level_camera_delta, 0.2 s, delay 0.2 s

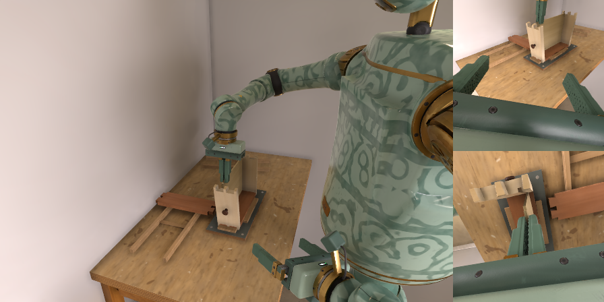R -13 457 792, -4 99 -9, -94 0 35, 3. L 106 434 465, -46 18 87, 88 26 41, 110. Base. Camera 1477, -1 42 91, 100 2 0

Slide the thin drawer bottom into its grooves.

R500504498500500500497 L500500500 B500500500
